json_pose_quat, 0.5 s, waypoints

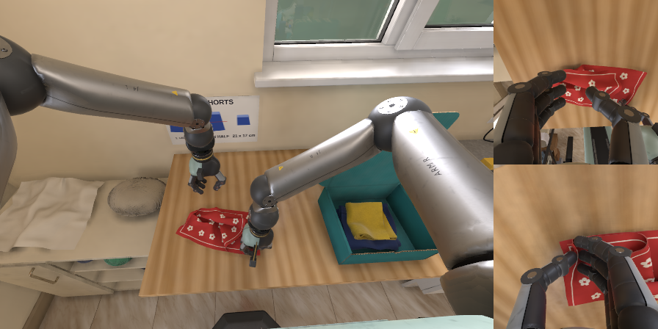R 379 -48 18, 1 6 -100, 20 98 6, 0, tips 0 -7 142, 23 7 145, 0 11 146, -23 8 145. L 545 99 149, -1 3 -100, -19 -98 -2, 27, tips 0 24 145, 23 -22 147, 0 -21 147, -23 -22 147. Base. Camera 134 -5 715, 66 -4 -75, -6 -100 0
{"right": {"position": [0.379, -0.048, 0.018], "rotation": [0.003, 0.101, 0.994, 0.032], "gripper": 0.000, "thumb": [0.000, -0.007, 0.142], "index": [0.023, 0.007, 0.145], "middle": [0.000, 0.011, 0.146], "ring": [-0.023, 0.008, 0.145]}, "left": {"position": [0.545, 0.099, 0.149], "rotation": [0.013, -0.995, 0.094, 0.004], "gripper": 0.027, "thumb": [0.000, 0.024, 0.145], "index": [0.023, -0.022, 0.147], "middle": [0.000, -0.021, 0.147], "ring": [-0.023, -0.022, 0.147]}, "base": [0.000, 0.000, 0.000]}

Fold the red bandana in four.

{"right": {"position": [0.380, -0.043, 0.026], "rotation": [0.003, 0.101, 0.995, 0.020], "gripper": 0.016, "thumb": [0.000, -0.019, 0.145], "index": [0.023, 0.017, 0.146], "middle": [0.000, 0.017, 0.147], "ring": [-0.023, 0.017, 0.146]}, "left": {"thumb": [0.000, 0.023, 0.145], "index": [0.023, -0.021, 0.146], "middle": [0.000, -0.021, 0.146], "ring": [-0.023, -0.021, 0.147]}}
